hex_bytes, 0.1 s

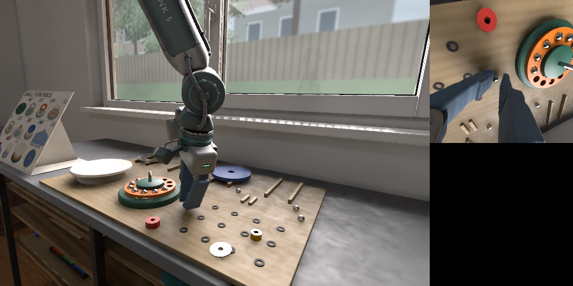R -56 219 473, -13 96 26, -44 -29 85, 16. Camera 251, 1 19 98, 100 -3 0

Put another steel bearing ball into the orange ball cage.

7F87F0826800800800D1A
